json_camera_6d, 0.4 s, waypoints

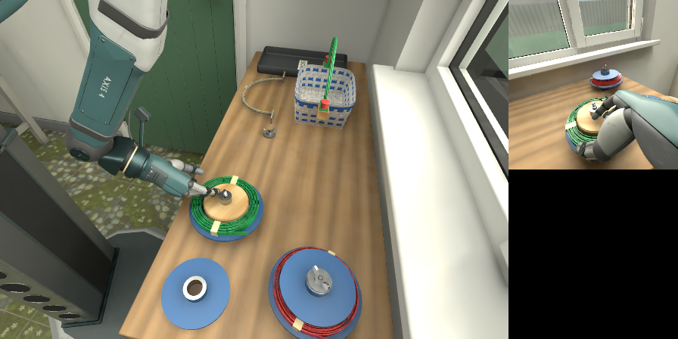R -108 24 608, 55 7 83, 61 64 -47, 32, tips 15 16 124, 14 83 126, 7 44 67. Camera 552, 1 -67 -75
{"arm": {"position": [-0.108, 0.024, 0.608], "rotation": [0.563, -0.767, -0.308, 0.613, 0.637, -0.467], "gripper": 0.032, "thumb": [0.015, 0.016, 0.124], "index": [0.014, 0.083, 0.126], "middle": [0.007, 0.044, 0.067]}}

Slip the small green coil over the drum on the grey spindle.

{"arm": {"position": [-0.118, 0.086, 0.547], "rotation": [0.633, -0.678, -0.373, 0.422, 0.706, -0.568], "gripper": 0.039, "thumb": [0.015, 0.010, 0.124], "index": [0.015, 0.085, 0.125], "middle": [0.006, 0.043, 0.074]}}
